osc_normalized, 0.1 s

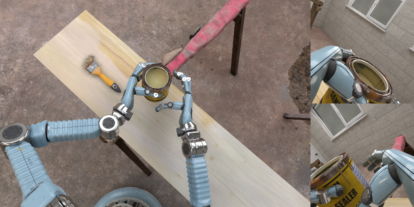R 560 266 925, -28 91 -31, 96 29 0, 108, tips 16 10 119, 25 169 118, 7 169 118, -12 171 113, -28 167 92. L 549 309 971, 72 -62 -31, -65 -76 1, 101, tips 15 -36 129, 24 -154 128, 6 -153 128, -12 -153 122, -28 -151 107. Camera 260 83 1940, 22 17 -96, 67 -74 3

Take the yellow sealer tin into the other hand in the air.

[-0.021, 0.081, -0.004, 0.000, 0.000, 0.001, -1.00, 0.000, 0.000, 0.000, 0.000, 0.000, 0.000, 0.000, 0.000, 0.000, 0.000, 0.000, 0.000, 0.000, 0.000, 0.000, -0.002, 0.005, 0.000, 0.000, 0.000, 0.001, -0.62, 0.000, 0.000, 0.000, 0.000, 0.000, 0.000, 0.000, 0.000, 0.000, 0.000, 0.000, 0.000, 0.000, 0.000, 0.000]
